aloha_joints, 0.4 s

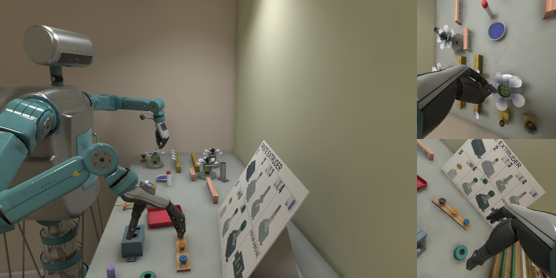R joints -15 56 30 130 56 -78 19, 381 -420 992, 0 0 -100, 100 0 0, 96, tips 15 -12 123, 21 106 124, 4 106 125. L joints 63 82 -61 112 -104 83 162, 380 463 991, -28 51 -81, -65 53 55, 0, tips 22 -58 117, 21 -68 125, 5 -35 77. Torso joints 343. Base. Camera 408 -1007 1356, 17 96 -22, 99 -17 1
[1.101, 1.436, -1.057, 1.947, -1.817, 1.445, 2.833, 0.00, 0.022, -0.058, 0.117, 0.021, -0.068, 0.125, 0.005, -0.035, 0.077, -0.269, 0.981, 0.528, 2.263, 0.970, -1.363, 0.326, 1.00, 0.015, -0.012, 0.123, 0.021, 0.106, 0.124, 0.004, 0.106, 0.125, 0.343, 0.000, 0.000, 0.000]

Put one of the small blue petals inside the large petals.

[1.082, 1.431, -1.068, 1.939, -1.832, 1.419, 2.834, 0.00, 0.021, -0.061, 0.115, 0.021, -0.064, 0.124, 0.005, -0.034, 0.077, -0.269, 0.981, 0.528, 2.263, 0.970, -1.363, 0.327, 1.00, 0.015, -0.012, 0.123, 0.021, 0.106, 0.124, 0.004, 0.106, 0.125, 0.343, 0.000, 0.000, 0.000]
